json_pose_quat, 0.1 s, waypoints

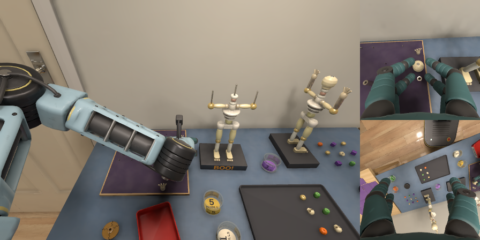R 381 -281 377, 0 0 -100, 0 100 0, 112, tips 19 -66 131, 19 66 131, -19 66 131, -19 -66 131. L 512 163 73, 76 21 -62, 27 -96 1, 19, tips 19 18 131, 19 -18 131, -19 -18 131, -19 18 131. Base. Head 20 37. Camera 135 29 481, 75 27 -61, 34 -94 0
{"right": {"position": [0.381, -0.281, 0.377], "rotation": [0.001, 0.000, -1.000, 0.000], "gripper": 0.112, "thumb": [0.019, -0.066, 0.131], "index": [0.019, 0.066, 0.131], "middle": [-0.019, 0.066, 0.131], "ring": [-0.019, -0.066, 0.131]}, "left": {"position": [0.512, 0.163, 0.073], "rotation": [0.057, -0.891, -0.125, -0.432], "gripper": 0.019, "thumb": [0.019, 0.018, 0.131], "index": [0.019, -0.018, 0.131], "middle": [-0.019, -0.018, 0.131], "ring": [-0.019, 0.018, 0.131]}, "base": [0.000, 0.000, 0.000], "head": [0.346, 0.650]}

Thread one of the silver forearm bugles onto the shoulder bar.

{"left": {"position": [0.512, 0.163, 0.065], "rotation": [0.059, -0.890, -0.118, -0.436], "gripper": 0.020, "index": [0.019, -0.017, 0.131], "ring": [-0.019, 0.017, 0.131]}, "head": [0.329, 0.652]}
